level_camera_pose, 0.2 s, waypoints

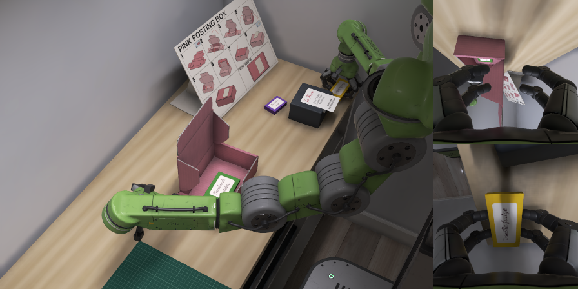R 433 1272 1415, 0 100 0, -83 0 56, 45, tips 18 -31 132, 18 30 131, -18 30 131, -18 -30 131. L -149 1136 840, 24 71 67, -94 0 34, 50, tips 18 33 132, 18 -33 132, -18 -33 132, -18 33 132. Base. Camera 1287, 0 74 67, 100 0 0
R608818604500600500417500556045t500500500i500500500m500500500r500500500 L463784460524571567406500534050t500500500i500500500m500500500r500500500 B500500500

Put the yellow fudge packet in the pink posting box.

R608807603500600500417501556030t500507498i500488496m500488496r500513496 L463784460524571567406499534050m500500501
